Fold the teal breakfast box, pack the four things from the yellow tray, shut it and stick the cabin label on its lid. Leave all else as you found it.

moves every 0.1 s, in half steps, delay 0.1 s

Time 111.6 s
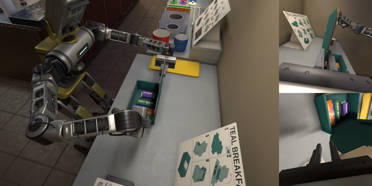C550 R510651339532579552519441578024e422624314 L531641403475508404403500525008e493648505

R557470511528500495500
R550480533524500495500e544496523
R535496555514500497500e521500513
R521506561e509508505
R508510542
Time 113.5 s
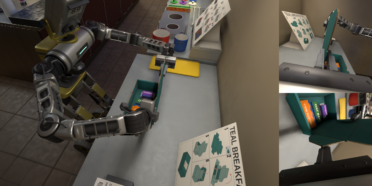C550 R516645352535563569515423562000e427626317 L530641403474509404404500526008e493648505

R472502542
R481502544
R486504545 L504500500499494498500
R481508534 L490500502497494486500
R475512519 L476502505493494473500
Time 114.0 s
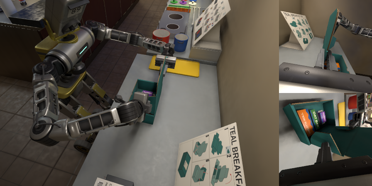C550 R510645362535563569515423563000e422627314 L530641403473508404404502527008e493648505

R474516511 L468504507493494466500
R473518509 L468506507492494464500
R473520509 L468510507492496464500
R474522506e475498493 L468514507492498464500
R478524505 L468516507492498464500
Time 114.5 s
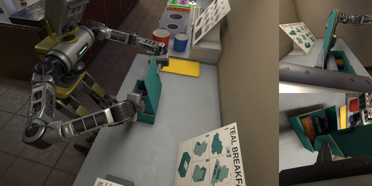C550 R503651365535563569515423562000e414628312 L520642405478508403409534524008e488654513

R480524504 L469518504492498464500
R481526506 L469520504494498464500
R481526506 L470522506493498462500
R484528504 L472524505491498463500e480520521
R486528503 L474526504492498464500
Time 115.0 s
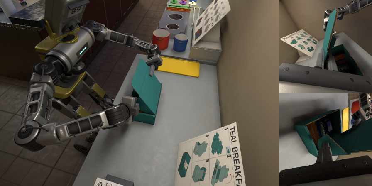C550 R498658366535563569515423562000e409630311 L512647407481507402425563519008e483660519

R488530503 L474528504492500464500
R490528502 L478528505493500466500
R494518502 L486518502495500478500
hold
hold
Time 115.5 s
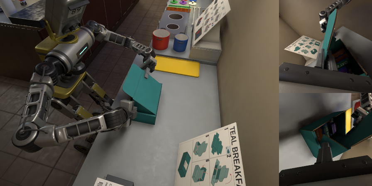C550 R496664367535563569515423563000e406631311 L508652408483506402440579516008e479664521

hold
R493458488485498506500
R487416479470498510500
R483400490464498513500e531450502
R480408510464496513500e545448510
R481416532462496513500e556442516
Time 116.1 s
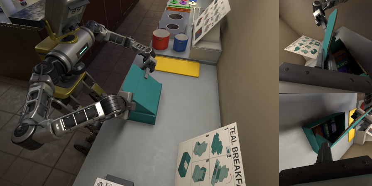C550 R493650364530576558518436575000e410625311 L508652408483507402440579516008e479664521

R484424550464498513500e569440526
R495448573470498510500e582446538
R510474593475498508500
R518494603478498509500
R517500601481498508500
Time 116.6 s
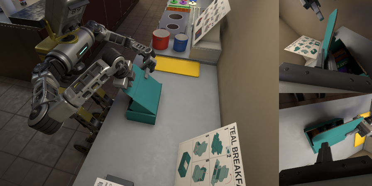C550 R491633380520592532521464591000e429610319 L508652408483507402440579516008e479664521

R502514584486498503500
R486530560492500501500
R475544534495500498500
R473554513498500494500
R480564504499502492500 L500500500
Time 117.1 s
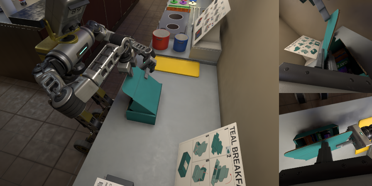C550 R489640399518596520521476595000e442607329 L508653408483507402440579516008e479664521

R492570501499502492500e489526485
R509568496498502490500e494524490
R524564495498502490500
R537556489498504490500
R539546490499502492500 L498498501498500501500
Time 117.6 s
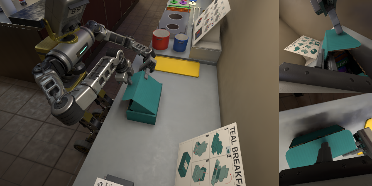C550 R490654399527595518521476595000e441613326 L508653408483507402441579516008e479664521

R523536493 L492508501495500489500
R506528498 L482522503493502477500
R496520500 L480530504492502469500
R491518499 L480532504493502468500
R489518500500500500500 L482532503494502470500
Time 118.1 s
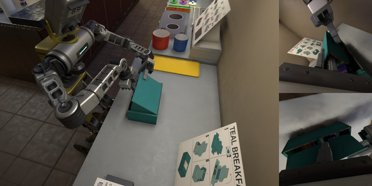C550 R493664399530594518521475595000e441618326 L506657409485505401455589512008e474669522

R487510501 L484530502493502473500
R489482500 L487520501495504483500
R493452499499500503500
R502448495495500509500
R514460488491498515500 L500504500
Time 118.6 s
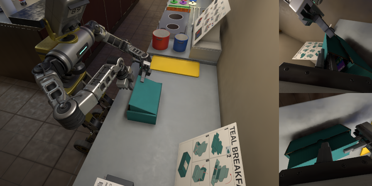C550 R490659399528594517521476595000e442615326 L503661409485504401470595509008e471672522

R529480482487496521500
R535496479486496523500e534480536
R524512484489498520500
R509520490494500511500
R500516496497500503500
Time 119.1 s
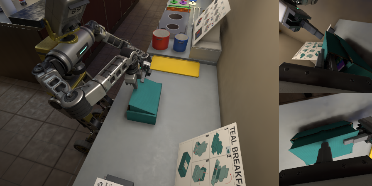C550 R496656395512599508522490597000e448611332 L503662409485504401470595509008e471672522

hold
hold
L500500500500500500514
hold
hold
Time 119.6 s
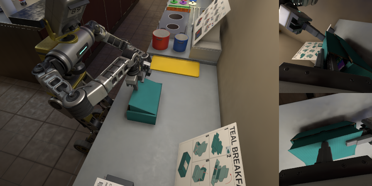C550 R497658394511599507522491597000e448612333 L503662409485504401470595509022e471672522

hold
L502498514
L505496539
L510496556
L510498561
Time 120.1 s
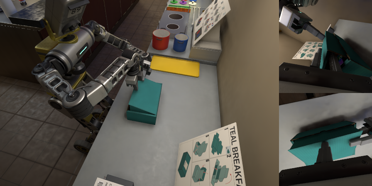C550 R497658394511599507522491597000e448612333 L504661414485505401470595509022e469671526

L510496561
L509494563e482482542
R499510498 L509488565503500497500
R495526498500498500500 L510480567510500492500
R493540494 L508480557518500486500
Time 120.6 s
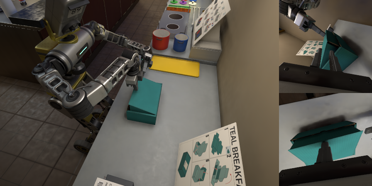C550 R496659394511599507522491597000e448612333 L506660430485505401471595510022e465667535

R493542494 L506488541525498481500
R494536496 L502494527528498478500
R497530497 L503494523528498478500
R497526499 L502494521529500475500
R499526498 L502494521529500475500
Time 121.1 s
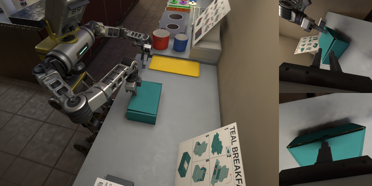C550 R495668393511599507521491597000e447617331 L508656441489529405487594530022e465655545

R500520500 L502496521530498477500
R500510500 L503494523530498477500
R500498500 L505494522530500477500
R500480500 L505494522530500477500
R500462500e498476501 L502494516521498483500
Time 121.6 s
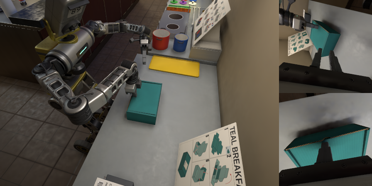C550 R495671393511599507521491597000e447618331 L508655447499555416507583555022e467645548

R500450500 L501496508510498492500
R500462500
R501482502
L500500500
hold
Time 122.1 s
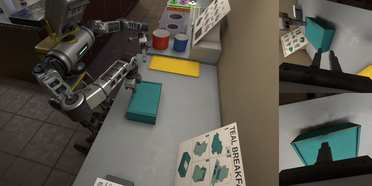C550 R495662393511599507521491597000e447614331 L509654449505563422513577563022e468642548

hold
B496500500
B485500500
B469500500
B455500500
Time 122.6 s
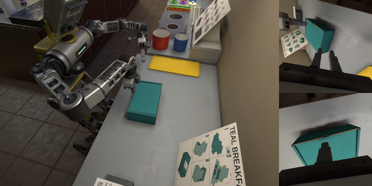C550 R491662394510599507521491597000e444614332 L505654450505563422512577563022e465642549

B447500500
B447500500
B454500500
B467500500
B484500500
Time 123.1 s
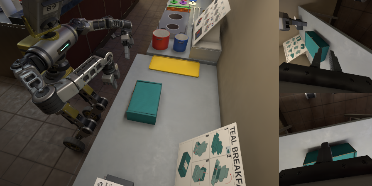C550 R464662402511599507521491597000e417614339 L478654458505563422513577563022e437642557

hold
hold
hold
hold
hold
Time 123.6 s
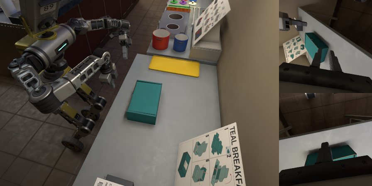C550 R464662402511599507521491597000e416614340 L478654458505563422513577563022e437642557

R494498455506512493532 L511500491503508492478
R489498409511522485500 L522500485507514484500
R484498388514526481500 L526500479507518480500
R483498390512526482500 L527500482507518480500
R486496391512528482500 L527500482505518481500
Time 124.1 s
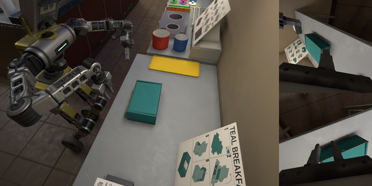C550 R461661384522597512534481592032e401617328 L482654454504565424528572564000e441644552

R486496391512528482500 L527500480507516480500
R485496389512526482500e389512472 L525500483508516482500
R485496389512526482500e394504483 L525500483508518482500
R487496389513528484500 L527500482507518480500
R486496391513528484500 L527500482507516480500
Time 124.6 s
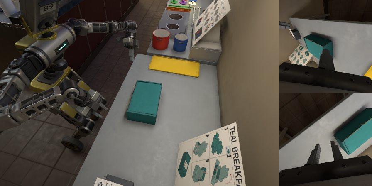C550 R458660354542590515551463578032e371621318 L489654450503569428550561561000e449646544

R487498393514528481500 L527500482505516481500
R488500397513528479500 L527500482505518481500
R490502407513530479500 L527500482507518480500
R492506417513530479500 L527500482507516480500
R493510425514530481500 L527500482507516480500
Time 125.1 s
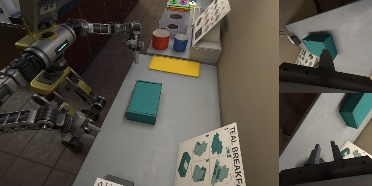C550 R454660325562577512561442554032e348623319 L497654444506573432571545554000e456645534

R495510431514530481500 L527500482508518482500
R497512434513530479500 L527500482508518482500
R496512437515530479500 L529500482505516481500
R494512438515530479500 L527500480505516481500
R497512439514530481500 L527500480507518480500
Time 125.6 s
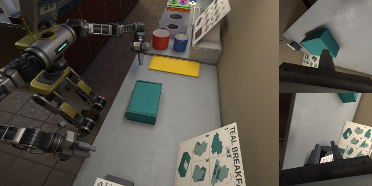C550 R453664307578563502560425528032e340623322 L505654439508576435586528543000e460643526

R496514437514530481500 L527498482507518480500
R494512438513530479500 L529498482507516480500
R492512438513530479500 L527500482507516480500
R494512438513530479500 L527500482505518481500
R494514438514530481500 L527500482506518482500
